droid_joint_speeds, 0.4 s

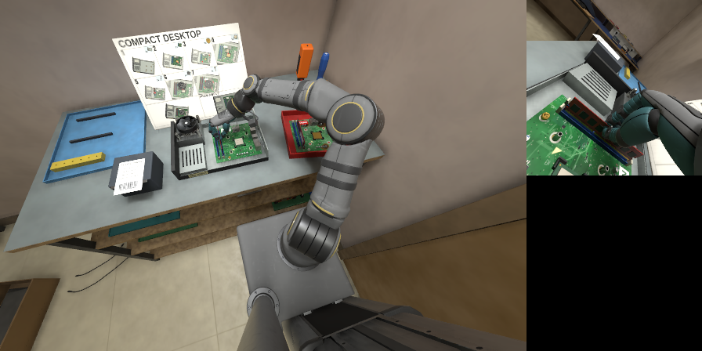R joints -135 -41 -114 96 14 52 -81, 476 171 48, -1 22 -98, 9 97 21, 0, tips 13 35 104, 19 43 106, 4 45 105. Torso joints 378. Base. Camera 4 140 534, 48 -14 -86, -28 -96 0

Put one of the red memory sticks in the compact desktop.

[-0.01, -0.03, -0.01, 0.02, -0.02, -0.03, -0.01, 1.00, 0.000, 0.000, 0.000, 0.000, 0.000, 0.000, 0.000, 0.000, 0.000, 0.000, 0.000, 0.000, 0.000]
